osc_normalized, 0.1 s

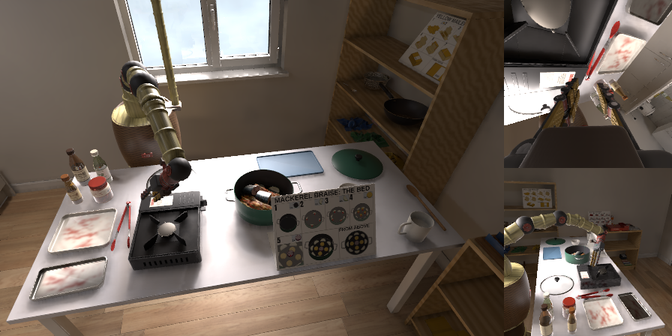R 702 91 198, -39 -55 -74, 35 -83 43, 38. Base. Camera 1598 352 1022, -76 14 -63, 19 98 -1

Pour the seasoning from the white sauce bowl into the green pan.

[0.000, 0.000, 0.000, 0.000, 0.000, 0.000, 0.42, 0.000, 0.097, 0.000]
